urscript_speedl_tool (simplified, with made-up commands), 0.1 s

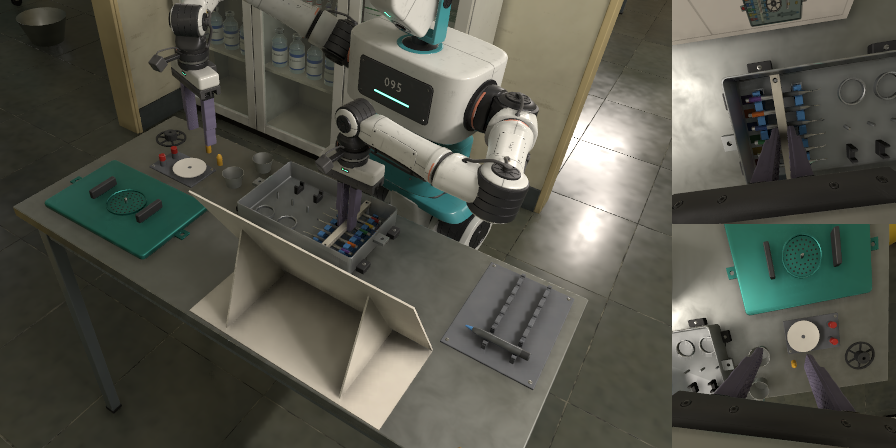R -269 728 1129, 0 100 0, -63 0 77, 70. L 67 823 945, 0 100 0, -83 0 55, 13. Base. Camera 1714, 3 66 75, 100 -5 0

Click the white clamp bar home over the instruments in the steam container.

right: speedl(in_tool([0.000, 0.000, 0.000, 0.00, 0.00, 0.00]), a=5)
right: rq_move(116)
left: speedl(in_tool([0.000, 0.000, 0.000, 0.00, 0.00, 0.00]), a=5)
left: rq_move(210)
set_base([0.000, 0.000, 0.00])
